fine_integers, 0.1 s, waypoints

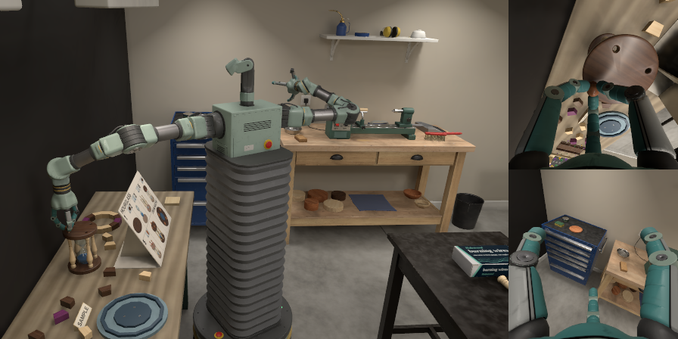R 385 -513 587, 96 -19 -19, -24 -92 -29, 142, tips 0 -82 147, 71 41 147, -71 41 147. L 31 807 203, 1 0 -100, 53 -85 0, 13, tips 0 14 146, 13 -7 146, -13 -8 146. Base. Camera -1510 1016 1014, 76 -53 -37, -56 -83 4
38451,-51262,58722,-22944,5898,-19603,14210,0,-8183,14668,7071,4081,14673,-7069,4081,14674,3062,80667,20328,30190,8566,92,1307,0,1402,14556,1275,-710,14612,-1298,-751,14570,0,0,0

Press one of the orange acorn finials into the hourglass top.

38457,-51293,58709,-22933,5901,-19609,14210,0,-8180,14669,7068,4079,14675,-7068,4080,14675,3118,80516,20068,30257,8587,20,44,0,79,13864,-620,300,13416,426,166,13487,13,-16,-8
